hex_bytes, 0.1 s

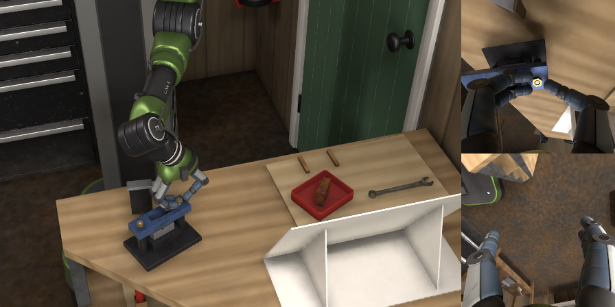R -561 1101 1056, 0 100 0, -8 0 -100, 126, tips 0 -75 146, 12 74 147, -12 74 147. L -111 1184 1138, 0 100 0, 90 0 43, 15, tips 0 17 130, 12 -15 131, -12 -15 130. Base. Camera 1285, 0 67 74, 100 0 0

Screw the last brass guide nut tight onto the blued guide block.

800800800800800800000800800800800800800800800800800800800800800800F56800800800800800800800800800800800800
